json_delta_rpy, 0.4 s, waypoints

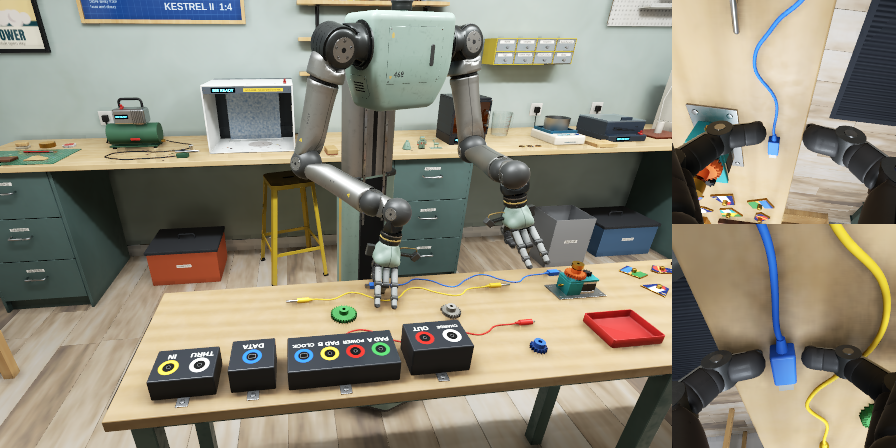R 368 -259 0, -3 -21 -98, 94 -35 5, 24, tips 0 -22 127, 23 101 131, 0 20 130, -23 99 133. L 501 137 85, 13 17 -98, -94 34 -7, 25, tips 0 22 129, 23 -97 134, 0 -20 131, -23 -102 129. Base. Camera 1125 -784 631, -80 42 -43, 46 89 0

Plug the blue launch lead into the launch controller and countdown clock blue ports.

{"right": {"position": {"x": 0.8, "y": 2.0, "z": -2.2}, "rotation": {"roll": -0.3, "pitch": -0.1, "yaw": -0.1}, "grip": 0.09, "thumb": {"thumb_x": 0.0, "thumb_y": 5.2, "thumb_z": 1.6}, "index": {"index_x": 0.0, "index_y": 1.8, "index_z": -2.0}, "middle": {"middle_x": 0.0, "middle_y": -7.9, "middle_z": 0.4}, "ring": {"ring_x": 0.0, "ring_y": 3.1, "ring_z": -3.4}}, "left": {"position": {"x": 0.9, "y": -0.3, "z": 0.0}, "thumb": {"thumb_x": 0.0, "thumb_y": -0.1, "thumb_z": 0.0}, "index": {"index_x": 0.0, "index_y": -4.5, "index_z": -4.4}, "middle": {"middle_x": 0.0, "middle_y": -0.3, "middle_z": 0.1}, "ring": {"ring_x": 0.0, "ring_y": -0.1, "ring_z": -0.1}}, "base": {"forward": 0.1, "left": 0.0, "turn_left": 0.0}}
